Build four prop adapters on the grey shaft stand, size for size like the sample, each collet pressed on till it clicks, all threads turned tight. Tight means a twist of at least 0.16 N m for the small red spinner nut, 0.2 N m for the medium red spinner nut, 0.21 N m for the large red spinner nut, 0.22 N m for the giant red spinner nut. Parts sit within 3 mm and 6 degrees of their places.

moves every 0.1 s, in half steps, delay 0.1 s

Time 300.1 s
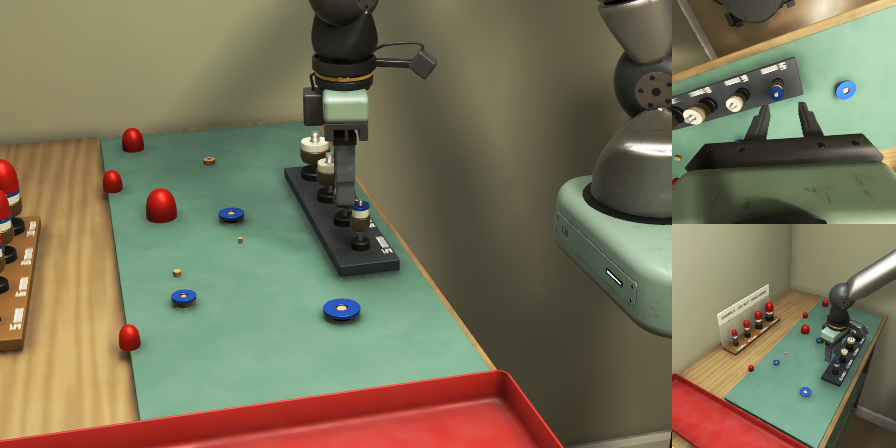C524 R499622530500600500505500400041e555518579

R399520444e402566478
R399526444e409568468
R401530444e417572460
R407534448e429576455
R417536456e439572455
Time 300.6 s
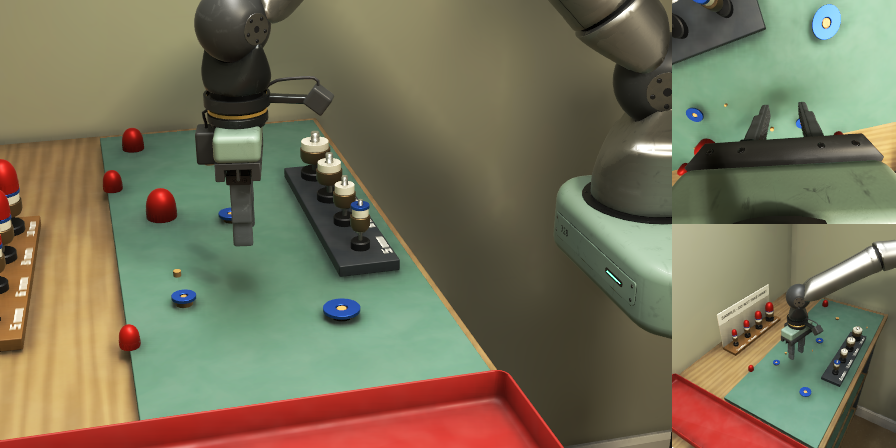C524 R472629514501600500504500400041e531538570

R441536467e457556467
R466534481e474538480
R486520492
R496506498500500502500
hold
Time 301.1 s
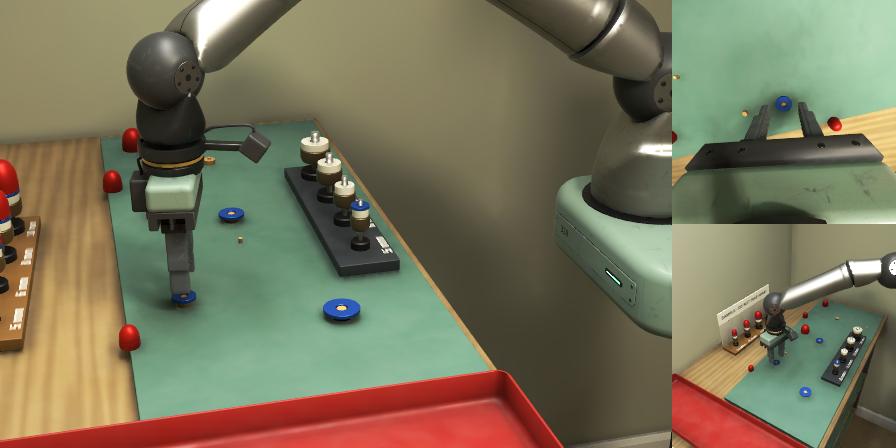C524 R461637508501600500504500400041e524547564

hold
R500512502
R500522502
R500522502
R500516500
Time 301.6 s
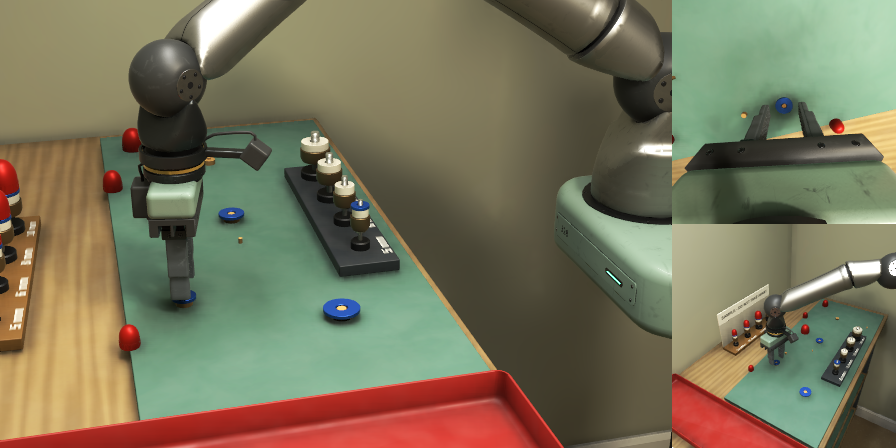C524 R460640508500600500504500400041e523548564

R500512500
R500508500
hold
hold
R500500498500500500460
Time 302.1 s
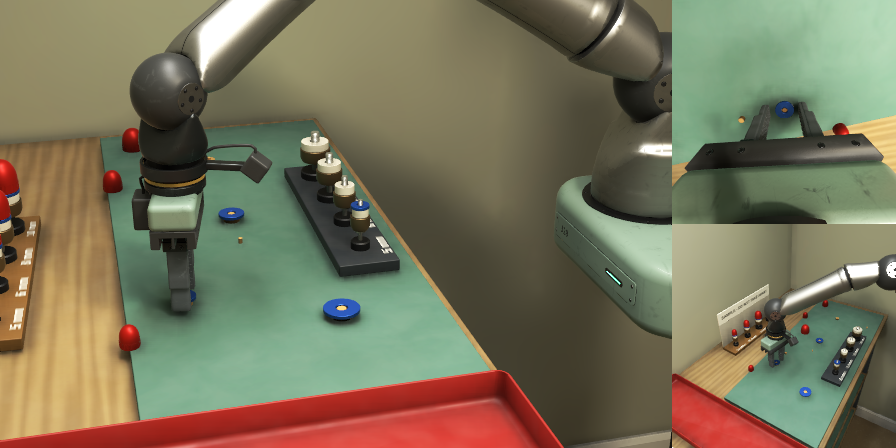C524 R460642508500600500505500400041e523549564

hold
hold
hold
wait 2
R510480510
R522460524
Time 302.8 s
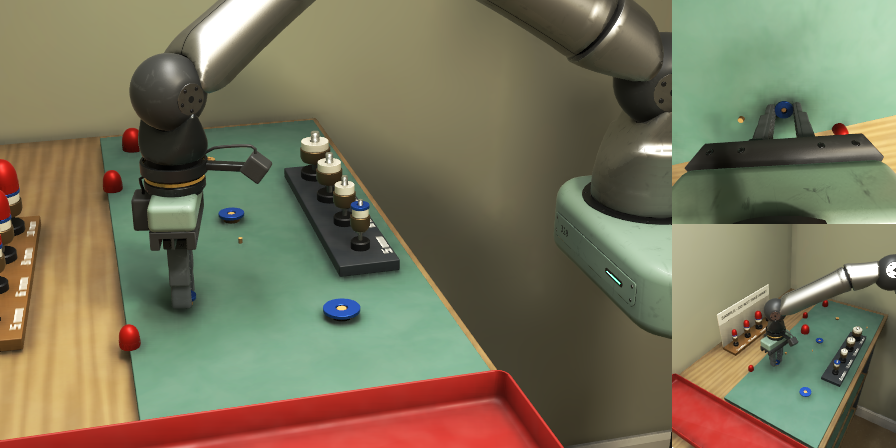C524 R461642508500600500505500400025e524547565

R545452545
R561456563
R569460573e561434559
R571464573
R571468573
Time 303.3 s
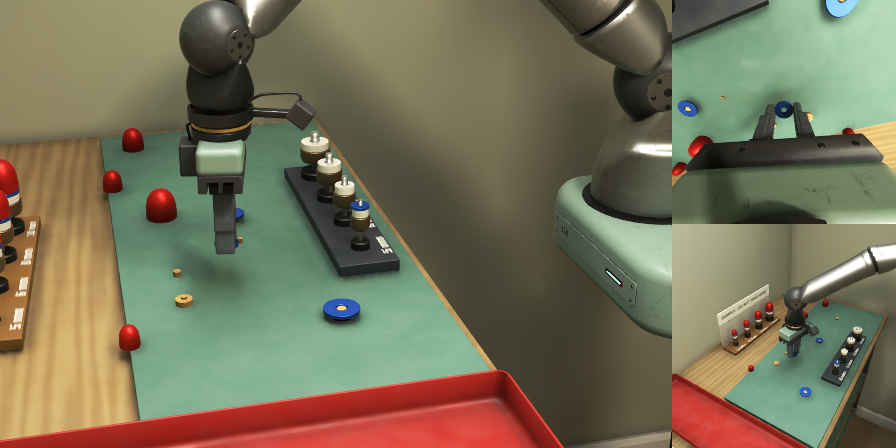C524 R475630523499600500505500400025e539529578

R573468575
R573472577
R573476575
R569482571e582458520
R563490563
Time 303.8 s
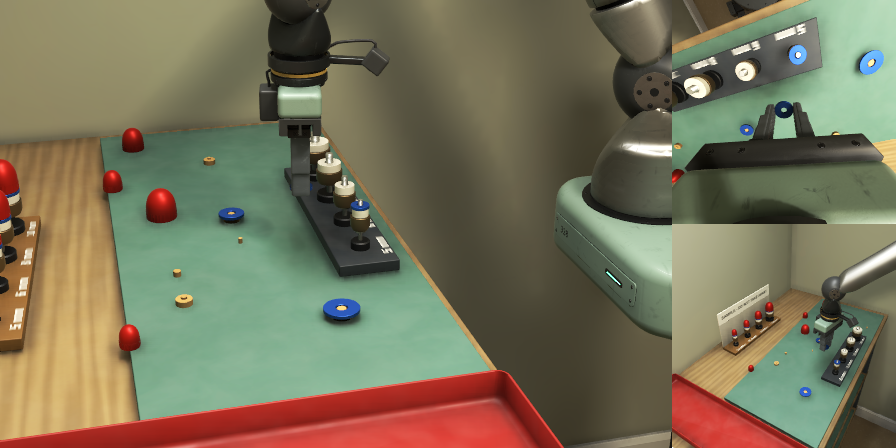C524 R496622544499600500505500400025e563514586

R545504545
R524514526
R510512512
R502504504
R500500500
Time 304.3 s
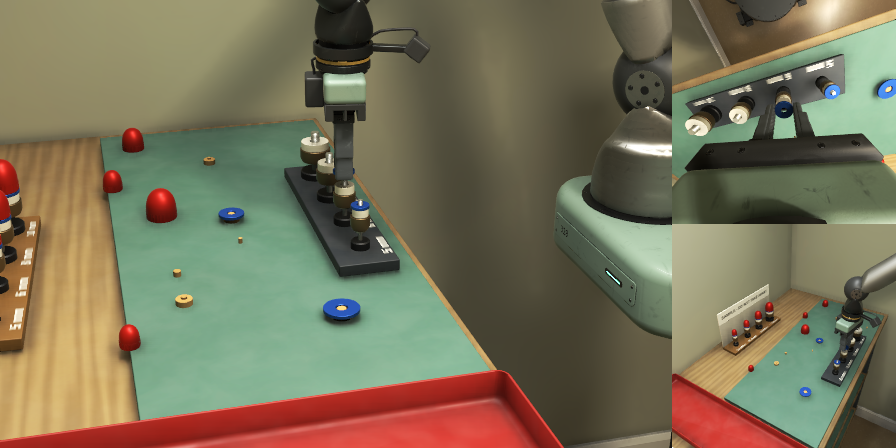C524 R504623553500600500505500400025e570512587

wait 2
R500502500
R500504500
R500508500
R500510500
R500512500
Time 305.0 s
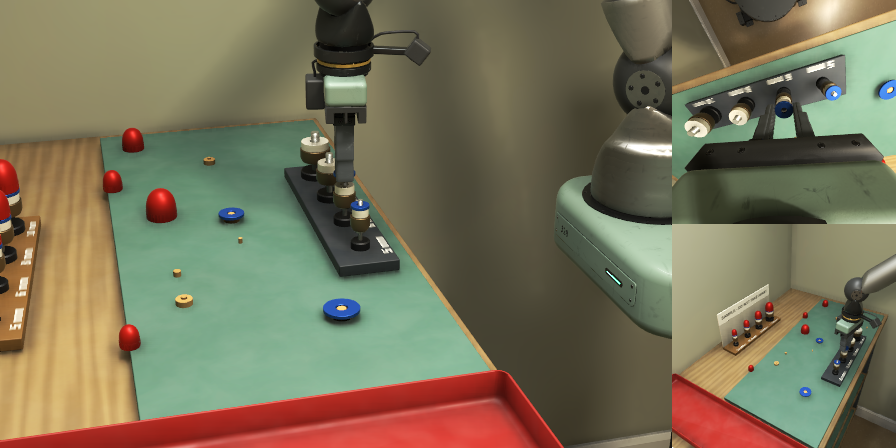C524 R504625553500600500505500400025e569512587

R500512500
R500510500
R500508500
hold
hold
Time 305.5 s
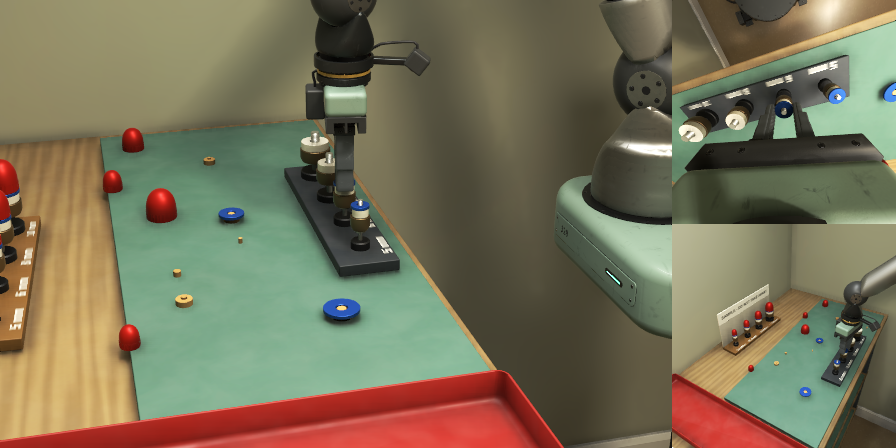C524 R504627553500600500505500400025e567513587

R500502500500500500512
hold
hold
hold
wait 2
R492478502
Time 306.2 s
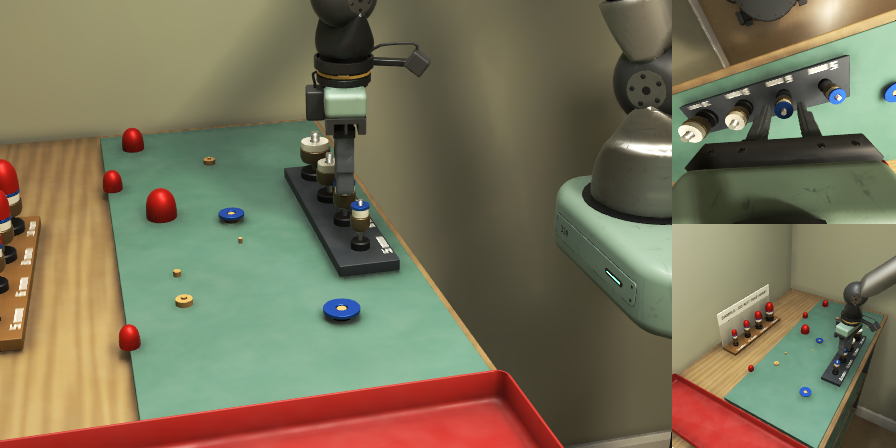C524 R504627553500600500505500400037e567513587

R476460506500500500509
R444476517
R410506528
R399526532e415554540
R401534530
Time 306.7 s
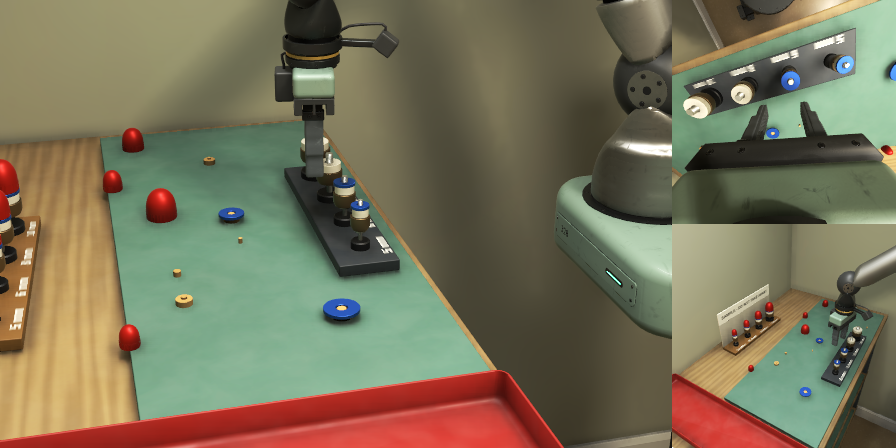C524 R489624558500600500505500400046e556519593

R408540528
R420544523
R448542517
R470536509
R488522502
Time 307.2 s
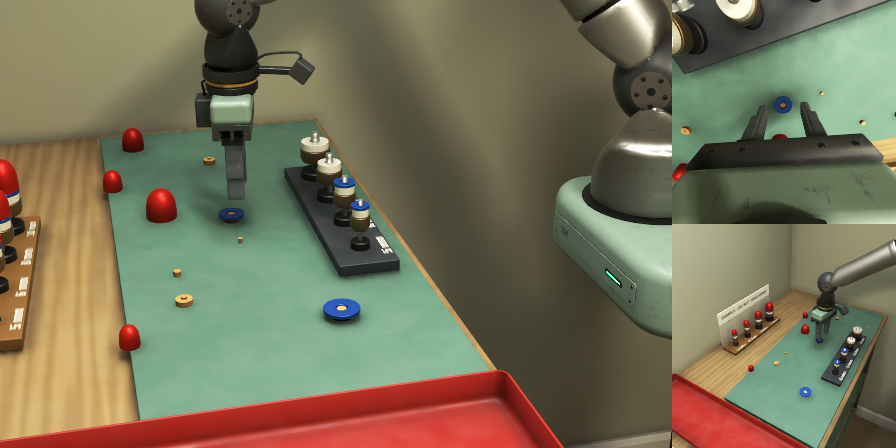C524 R469635564501600500505500400046e540532596

hold
hold
hold
R498512500
R500522500
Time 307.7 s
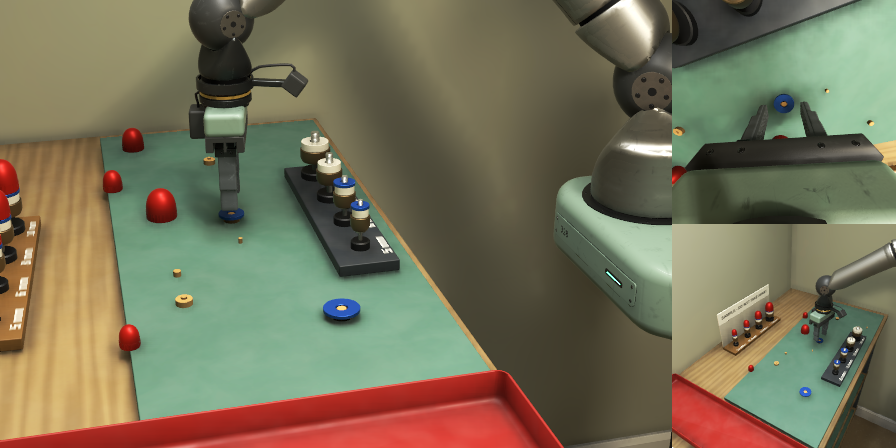C524 R468637564500600500505500400046e539533596

R500522498
R500514500
R500510500
R500508500
hold
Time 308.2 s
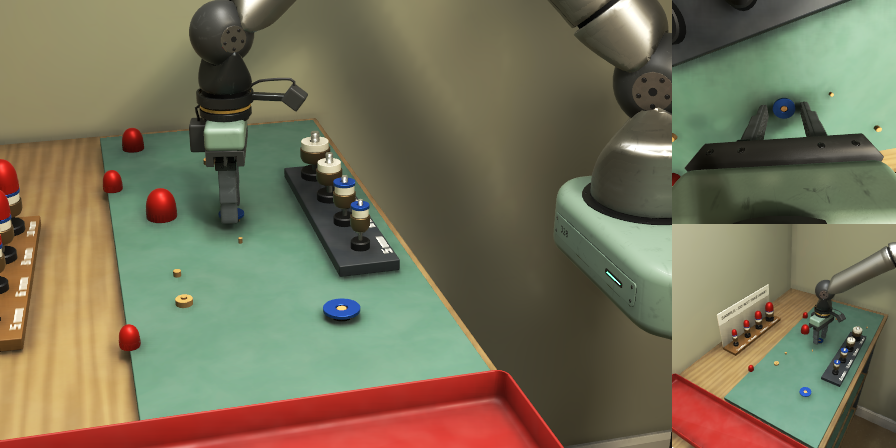C524 R468641564500600500505500400046e538535596

R500502500
R500500500500500500460
R500500500500500500460
R500500500500500500469
hold
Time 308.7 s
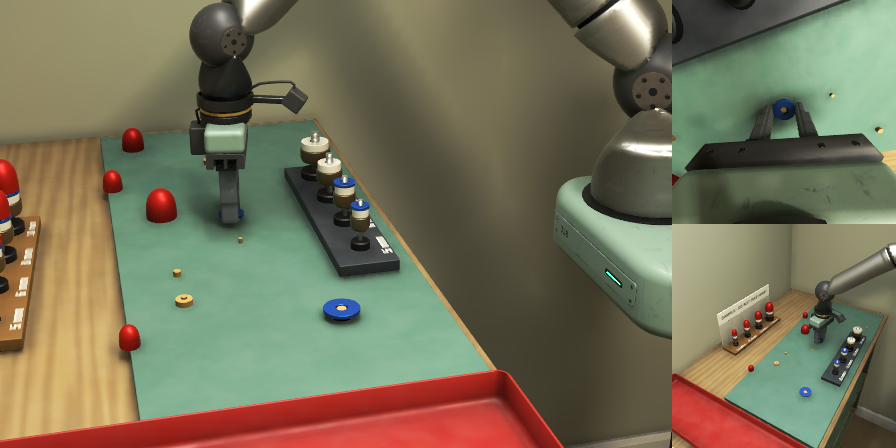C524 R468642564500600500505500400031e538535596

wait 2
R504474502
R514448504e530474507
R540436509
R562434517
R580438521
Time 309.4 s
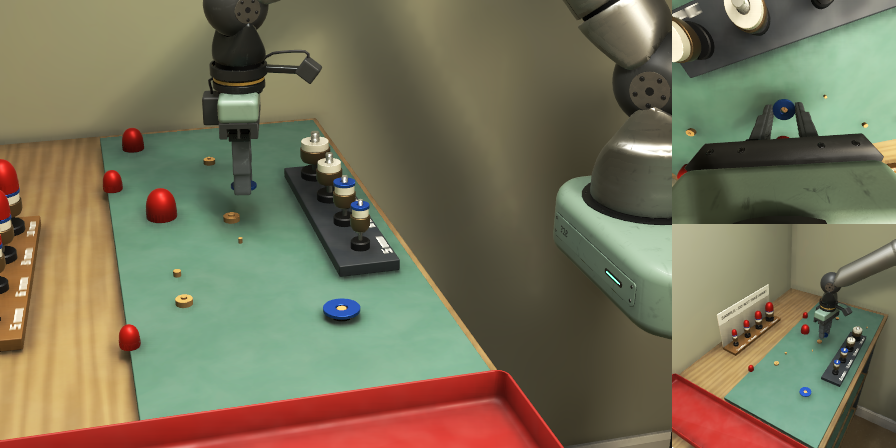C524 R476629566499600500505500400031e549525597

R588450522
R586466522
R580480521e574462487
R556502515
R532518509
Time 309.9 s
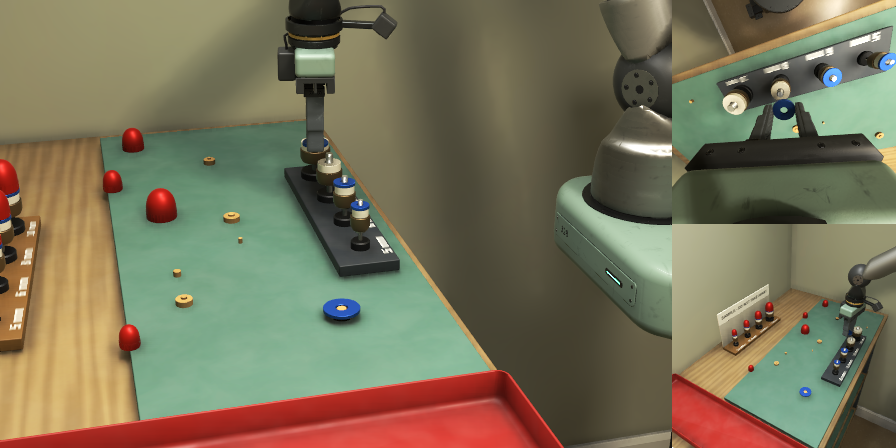C524 R498621572499600500505500400031e570513594

R512514504
hold
R500500500
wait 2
R500502500
R500506498
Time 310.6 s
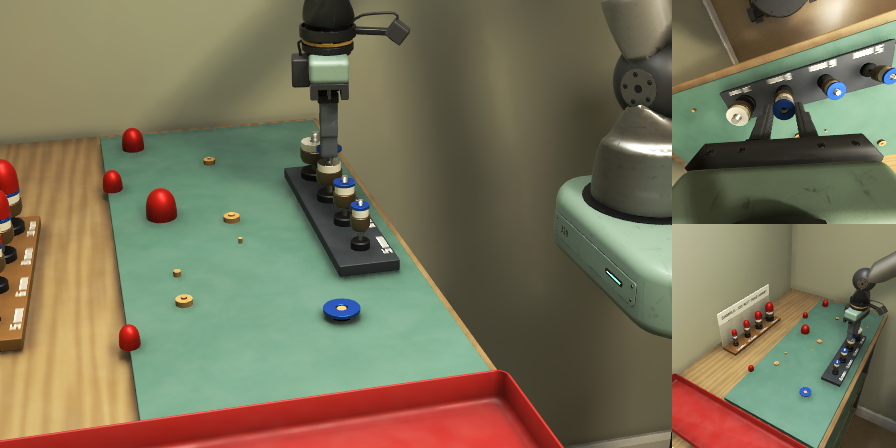C524 R499623572500600500505500400031e571513594

R500508498
R500510500
R500510502
R500512500
R500512500
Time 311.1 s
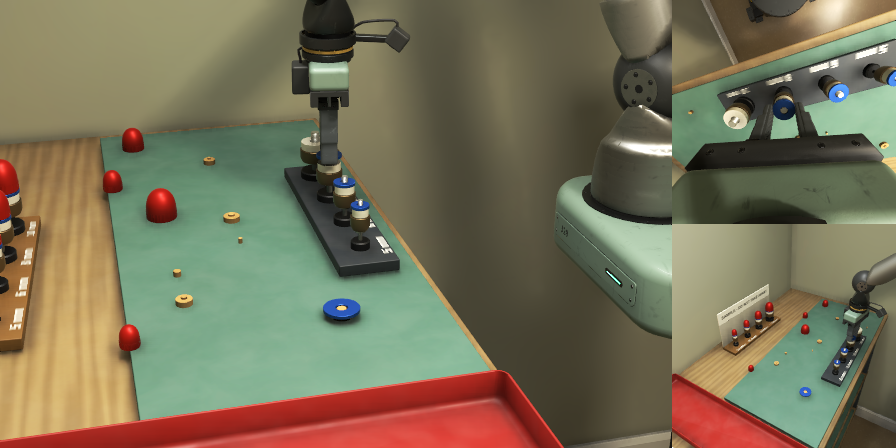C524 R499626572500600500505500400031e569514594

R500510500
hold
hold
R500502500500500500513
hold
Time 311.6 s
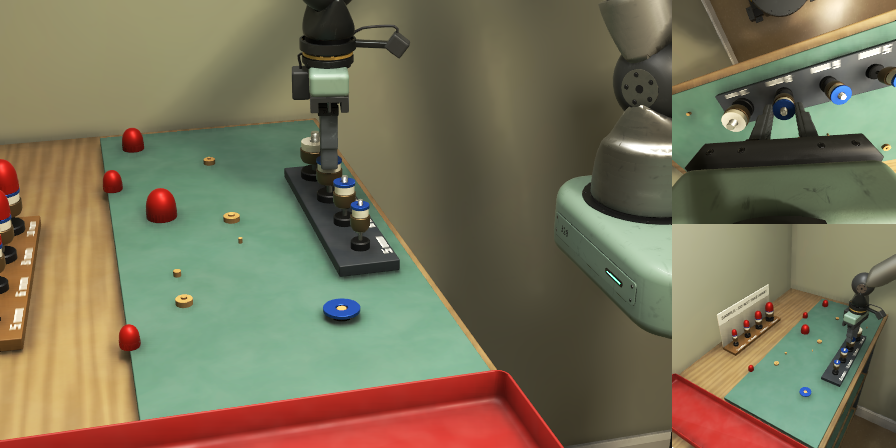C524 R499627572500600500505500400039e568514595

hold
hold
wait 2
R500470490
R501444472500500500510
R505454434
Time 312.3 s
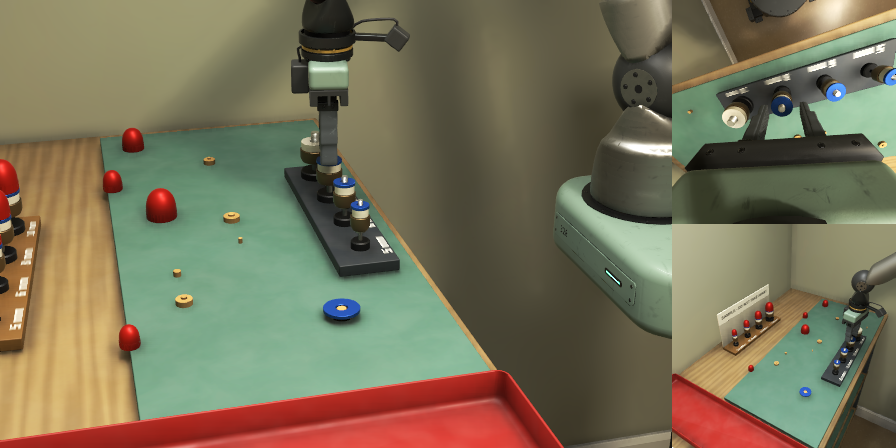C524 R500621569500600500505500400055e572512592

R504478396e489498472
R504496378
R506506376
R506516376
R508522376
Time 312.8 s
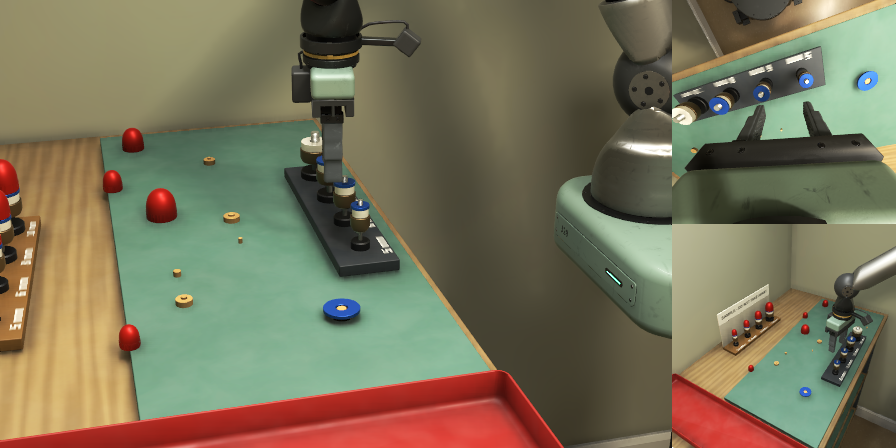C524 R501620537500600501505501400054e563514583

R508528378e437530461
R506534382
R504542390
R506548402
R505550434
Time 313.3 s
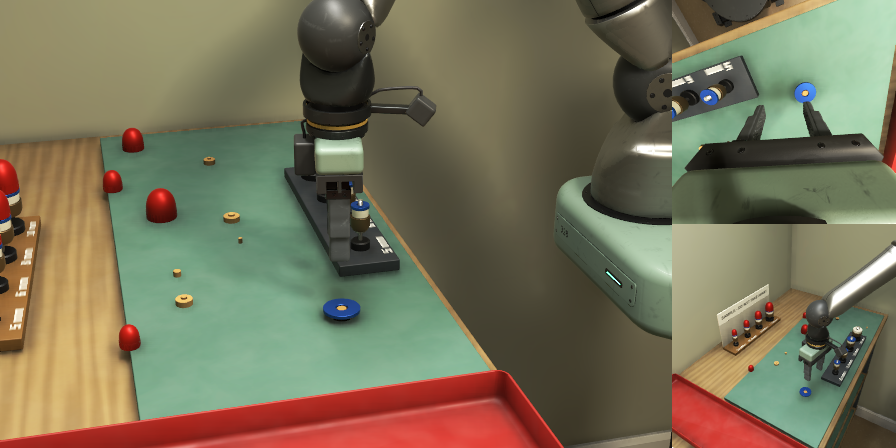C524 R503630505500600501504501400054e546523568

R501544466
R500526488
R500508496
hold
hold
R500510502
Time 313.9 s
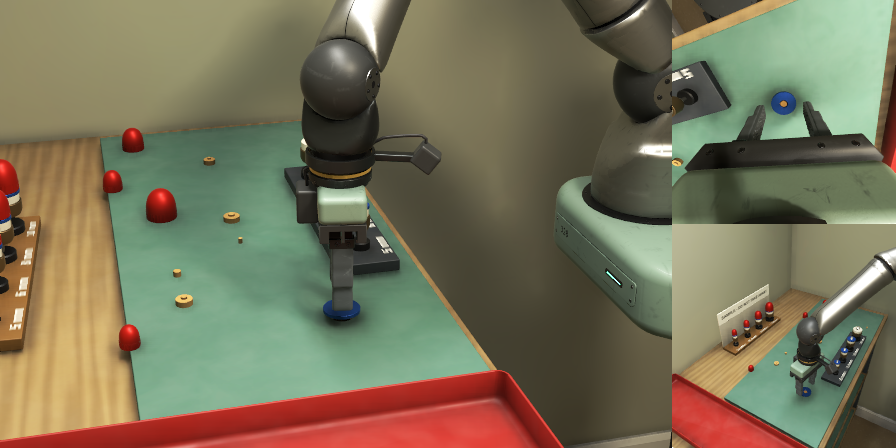C524 R504637500500600500505500400054e542527564

R502522502
R500522500
R500516500
R500510500
R500508500
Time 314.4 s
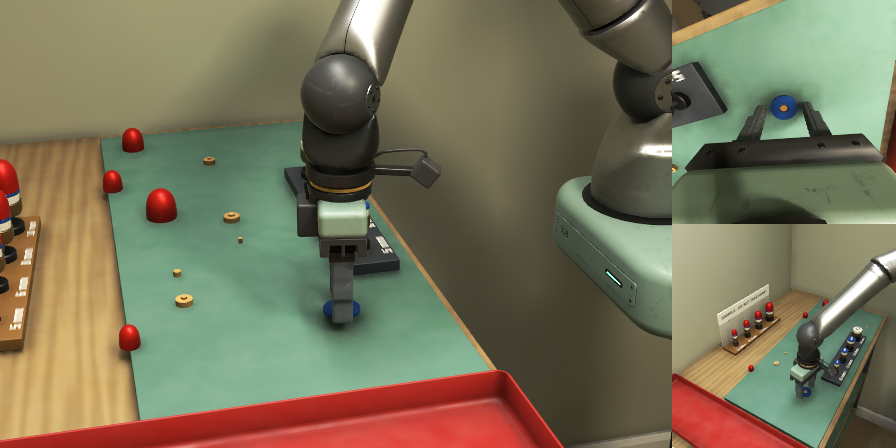C524 R504641501500600500505500400054e541528563

hold
hold
R500500502500500500460
R500500500500500500460e496502506
R500500500500500500460
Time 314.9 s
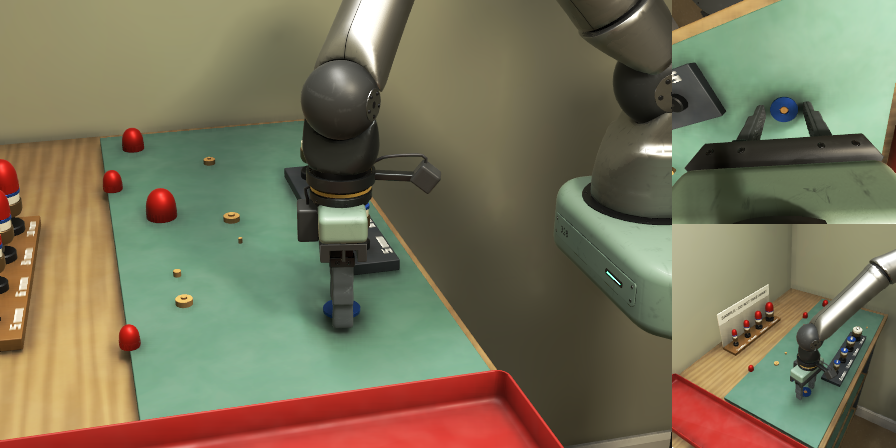C524 R504642501500600500505500400038e540529563

R500500500500500500490
R500500500500500500490
R500498500500500500490
hold
R500500500
hold
